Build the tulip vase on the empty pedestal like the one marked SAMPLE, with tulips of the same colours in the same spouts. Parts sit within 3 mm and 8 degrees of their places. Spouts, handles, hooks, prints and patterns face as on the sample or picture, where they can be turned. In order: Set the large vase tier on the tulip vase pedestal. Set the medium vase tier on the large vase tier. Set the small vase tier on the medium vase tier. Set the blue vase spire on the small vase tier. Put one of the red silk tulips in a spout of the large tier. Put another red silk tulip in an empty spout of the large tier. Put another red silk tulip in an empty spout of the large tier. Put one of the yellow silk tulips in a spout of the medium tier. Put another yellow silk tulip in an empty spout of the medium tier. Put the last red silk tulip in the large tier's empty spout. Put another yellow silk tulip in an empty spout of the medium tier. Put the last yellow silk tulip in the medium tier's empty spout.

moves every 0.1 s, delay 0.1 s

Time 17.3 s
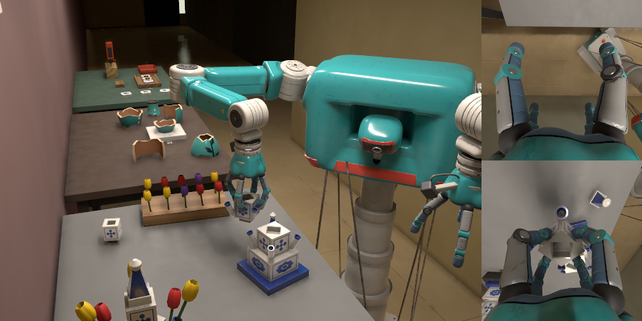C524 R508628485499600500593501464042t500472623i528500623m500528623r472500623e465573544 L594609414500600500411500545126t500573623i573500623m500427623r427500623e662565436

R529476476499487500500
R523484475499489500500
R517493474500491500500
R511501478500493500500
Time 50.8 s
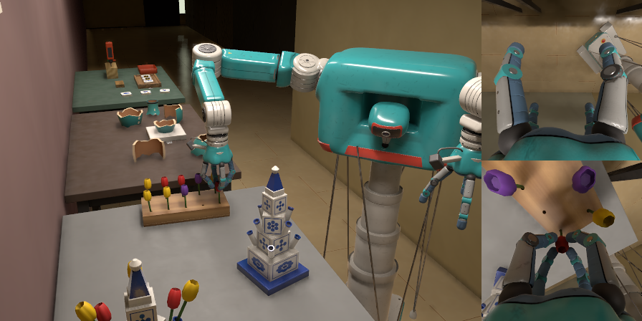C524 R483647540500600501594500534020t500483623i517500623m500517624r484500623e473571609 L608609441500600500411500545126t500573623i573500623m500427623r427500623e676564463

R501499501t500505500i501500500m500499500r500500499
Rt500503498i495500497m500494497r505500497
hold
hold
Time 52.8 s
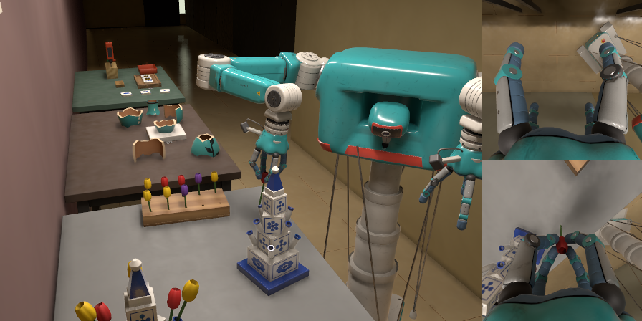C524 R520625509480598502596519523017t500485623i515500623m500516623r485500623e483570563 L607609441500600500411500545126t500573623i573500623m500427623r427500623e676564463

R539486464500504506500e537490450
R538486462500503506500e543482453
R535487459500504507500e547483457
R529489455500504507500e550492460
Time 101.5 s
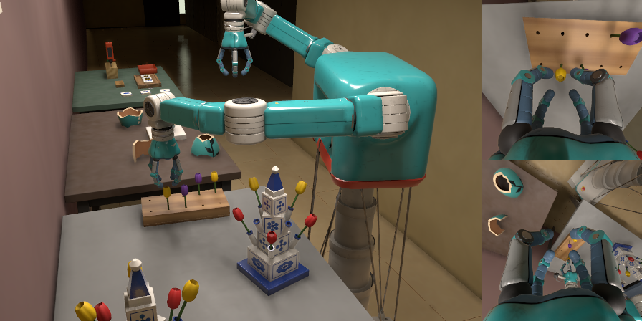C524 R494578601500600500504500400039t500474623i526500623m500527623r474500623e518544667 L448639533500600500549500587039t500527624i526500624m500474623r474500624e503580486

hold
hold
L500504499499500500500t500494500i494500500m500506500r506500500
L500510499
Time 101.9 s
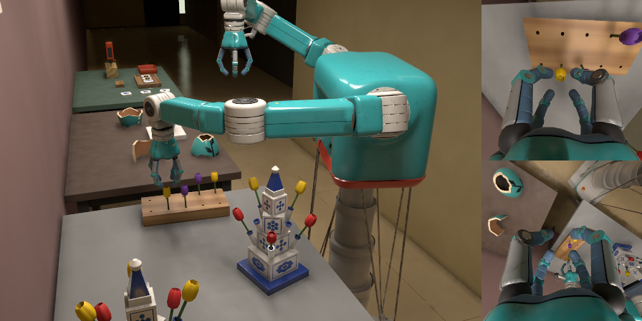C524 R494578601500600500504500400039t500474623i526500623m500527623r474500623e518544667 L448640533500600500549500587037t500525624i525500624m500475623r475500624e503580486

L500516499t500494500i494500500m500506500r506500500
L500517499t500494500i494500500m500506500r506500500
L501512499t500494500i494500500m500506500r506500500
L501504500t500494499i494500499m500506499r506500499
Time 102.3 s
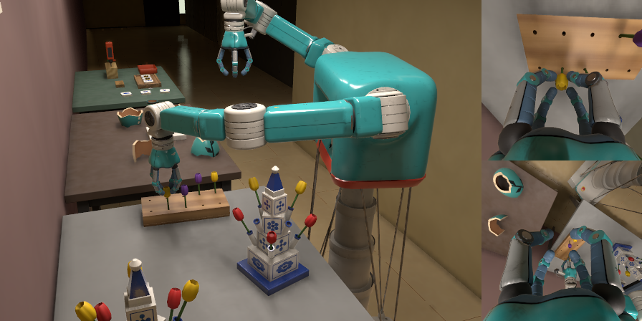C524 R494578601500600500504500400039t500474623i526500623m500527623r474500623e518544667 L447647533500600500549500587022t500517624i518500624m500482624r482500624e503584487

Lt500494499i493500499m500506499r507500499
Lt500498499i497500499m500503499r503500499
Lt500497498i495500497m500505497r505500497
Li495500497r505500497
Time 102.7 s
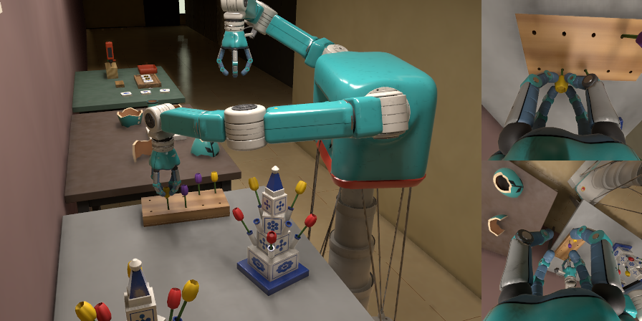C524 R494578601500600500504500400039t500474623i526500623m500527623r474500623e518544667 L447647533500600500549500587017t500515623i516500624m500484623r484500624e503584487

Lm500505498
L501495501
L501491501
L501484500
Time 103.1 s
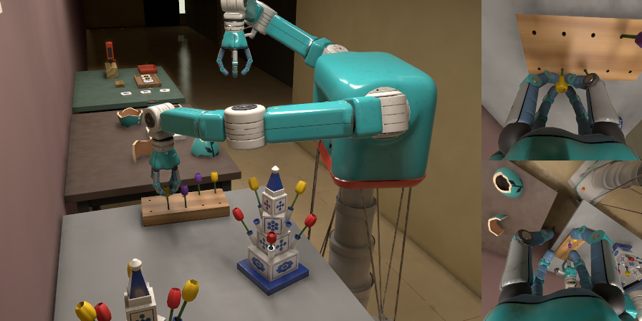C524 R494578601500600500504500400039t500474623i526500623m500527623r474500623e518544667 L447646533500600500549500587016t500515623i515500623m500485623r485500623e503583487

L502479497
L507475488501499499500
L513474477502499497500
L518474466503500496500
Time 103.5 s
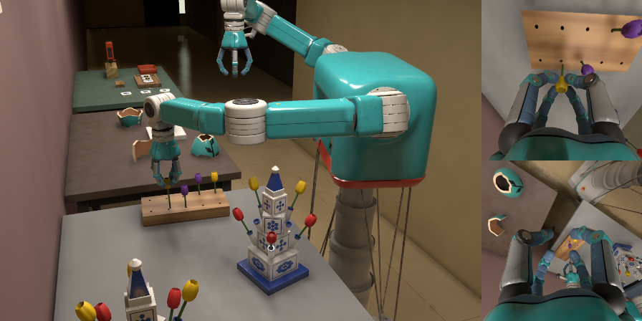C524 R494578601500600500504500400039t500474623i526500623m500527623r474500623e518544667 L450636528502600501548498587016t500515623i515500623m500485623r485500623e504578480

L522474459504500495500
L523475456504500494500
L523475456504500494500
L523475457503500494500
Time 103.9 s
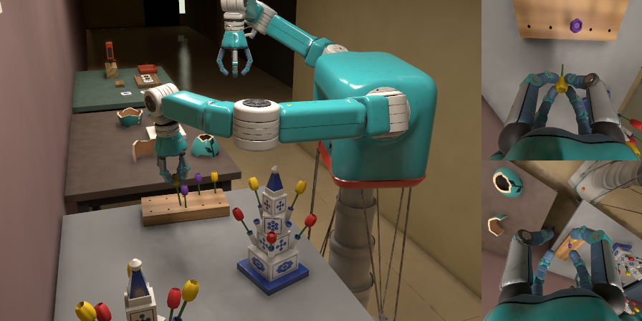C524 R494578601500600500504500400039t500474623i526500623m500527623r474500623e518544667 L459626510509599507548490587016t500515623i515500623m500485623r485500623e510573460

L523475457503500494500
L523475457504500494500
L524475456504500495500
L524476456504500495500
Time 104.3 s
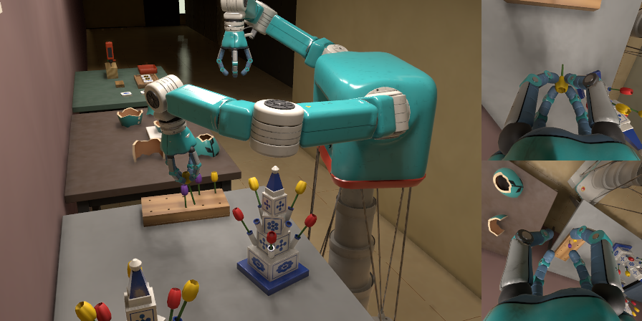C524 R494578601500600500504500400039t500474623i526500623m500527623r474500623e518544667 L469616492517598512547481586016t500515623i515500623m500485623r485500623e520569444

L525477457503500494500
L527479458503500494500
L529481458504500494500
L532484459504500494500
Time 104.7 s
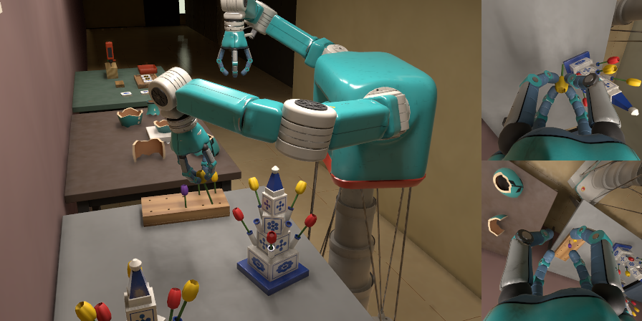C524 R494578601500600500504500400039t500474623i526500623m500527623r474500623e518544667 L481607474525595517545473585016t500515623i515500623m500485623r485500623e532566432

L535488461504500495500e535491476
L536493465503500495500
L535498471503500495500
L527503481
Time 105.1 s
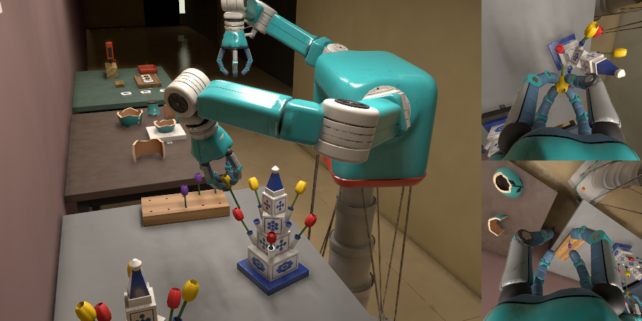C524 R495578601500600500504500400039t500474623i526500623m500527623r474500623e518543667 L496604459532592522543465583016t500515623i515500623m500485623r485500623e547563423

L517504490501500498500
L508503496
hold
hold
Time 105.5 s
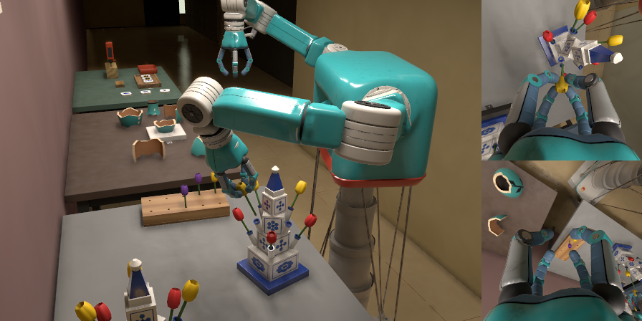C524 R494578601500600500504500400039t500474623i526500623m500527623r474500623e518543667 L500606456533591523542464583016t500515623i515500623m500485623r485500623e551563421

hold
hold
L501501503501500502500
L501504504502499503500
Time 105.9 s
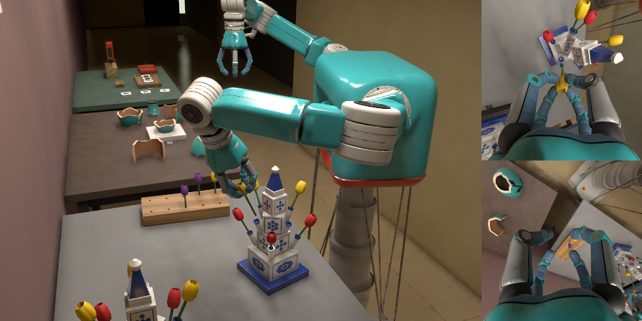C524 R494578601500600500504500400039t500474623i526500623m500527623r474500623e518543667 L500606456533592523542464583016t500515623i515500623m500485623r485500623e551563421

L502506504502499503500
L503507503
L505509502
L505510503
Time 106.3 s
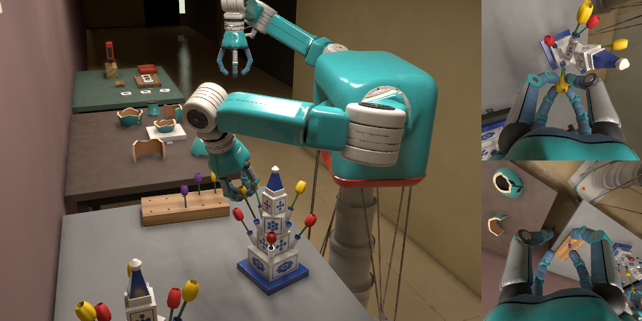C524 R494578601500600500504500400039t500474623i526500623m500527623r474500623e518543667 L501610458530592525543463583016t500515623i515500623m500485623r485500623e553563420

L506511503
L506511503
L505509503
L503506502
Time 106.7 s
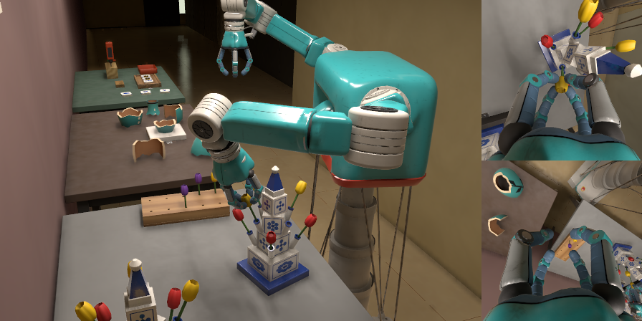C524 R495578601500600500504500400039t500474623i526500623m500527623r474500623e518543667 L503615459530592525543463583016t500515623i515500623m500485623r485500623e555564419

L502503501
hold
L501499500
hold
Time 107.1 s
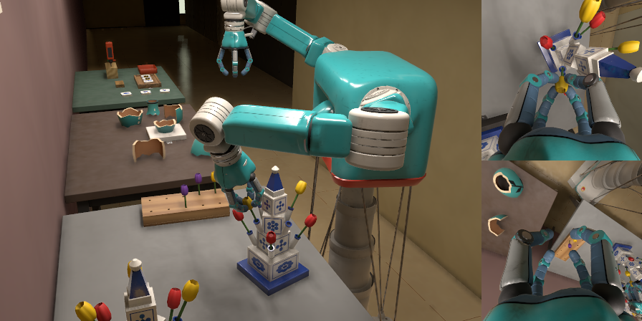C524 R494578601500600500504500400039t500474623i526500623m500527623r474500623e518543667 L503616459530592525543463583016t500515623i515500623m500485623r485500623e555565419

Lt500498500i497500499m500503499r503500499
L501499500t500499500i499500500m500501500r501500500
Lt500501500i501500500m500499500r499500500
Lt500502500i502500500m500498500r498500500
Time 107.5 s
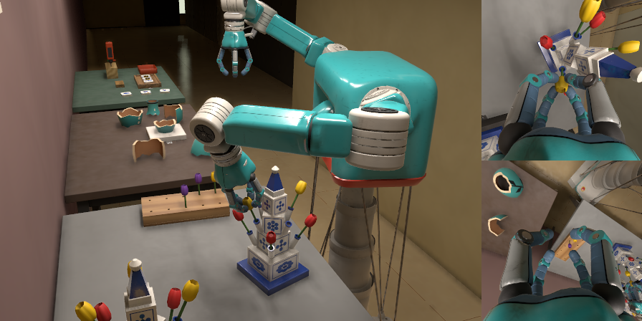C524 R494578601500600500504500400039t500474623i526500623m500527623r474500623e518543667 L503616459530592525543463583018t500515623i516500623m500484624r484500623e555565419

L500497500t500504500i503500500m500497500r497500500
L498492498t500505500i504500500m500496500r496500500
L496485498t500509500i509500500m500491500r491500500
L492482504
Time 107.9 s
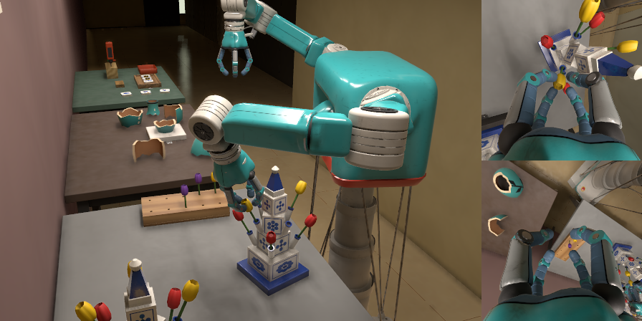C524 R494578601500600500504500400039t500474623i526500623m500527623r474500623e518543667 L502613459530592525543463583028t500521623i520500623m500479623r479500623e554564419

L488481513499500501500
L483484528497500503500
L479488541496500504500e469498516
L479494549496500505500
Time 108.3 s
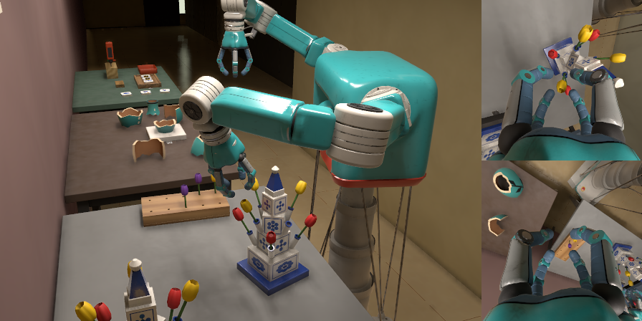C524 R495578601500600500504500400039t500474623i526500623m500527623r474500623e518543667 L495607469527594522544468584038t500526623i526500623m500474623r474500623e544564424

L482499551496500505500
L487505553496500505500
L490509553497500505500
L492512553497500505500
